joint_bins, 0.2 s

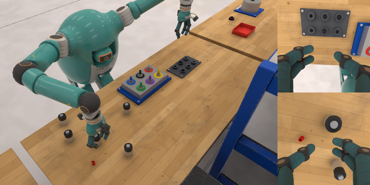R joints 117 77 -93 75 108 -86 -85, 577 -374 945, -2 1 -100, -29 96 2, 34, tips 0 -26 145, 12 25 147, -12 25 147. L joints 131 101 -85 108 -67 104 -52, 419 374 1072, -1 0 -100, 3 -100 0, 40, tips 0 29 145, 12 -28 147, -12 -27 146. Torso joints 408. Base. Camera 1052 -603 1700, -52 50 -70, 71 71 -2

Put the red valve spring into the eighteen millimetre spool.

119 122 130 93 127 127 99 69 128 128 128 128 128 128 128 128 128 128 128 128 128 128 128 128 81 128 128 128 128 128 128 128 128 128 128 128 128 128
